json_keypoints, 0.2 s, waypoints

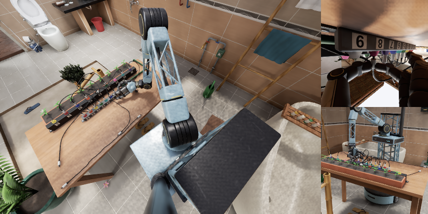R 721 83 74, 59 78 -22, -80 61 0, 5, tips 0 -18 160, 30 94 176, 0 11 160, -30 95 176. Base. Camera -8 163 831, 39 -30 -87, -61 -79 0
{"arm": {"points": [650.2, -10.2, 101.1, 731.0, 75.3, 74.3, 711.2, 90.4, 74.3], "thumb": [0.0, -17.6, 160.0], "index": [30.3, 94.4, 176.2], "middle": [0.0, 10.6, 160.2], "ring": [-30.3, 95.2, 175.9]}, "base": [0.0, 0.0, 0.000]}

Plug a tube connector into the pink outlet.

{"arm": {"points": [650.5, -9.9, 94.8, 729.3, 77.1, 67.9, 713.4, 89.2, 68.0], "thumb": [0.0, 9.3, 139.2], "index": [30.3, 94.3, 176.2], "middle": [0.0, -26.0, 129.7], "ring": [-30.3, 95.0, 176.0]}}
